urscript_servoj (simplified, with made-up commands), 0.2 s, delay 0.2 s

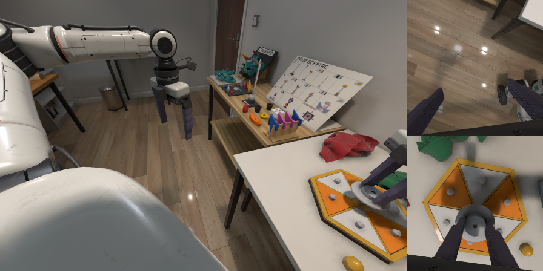R joints 96 17 -95 54 -83 91 -84, 602 -148 93, 0 1 -100, -86 -51 0, 40. L joints -16 109 22 110 109 -88 26, 377 419 152, 0 0 -100, 0 -100 0, 128. Torso joints 270. Base. Camera 133 57 468, 56 52 -64, 68 -74 0
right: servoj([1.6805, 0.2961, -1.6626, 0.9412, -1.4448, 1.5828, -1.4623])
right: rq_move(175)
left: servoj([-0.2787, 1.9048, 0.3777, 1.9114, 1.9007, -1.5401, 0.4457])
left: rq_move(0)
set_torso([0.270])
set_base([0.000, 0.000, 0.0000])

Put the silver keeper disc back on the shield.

right: servoj([1.6659, 0.3008, -1.6685, 0.9162, -1.4562, 1.5688, -1.5457])
right: rq_move(194)
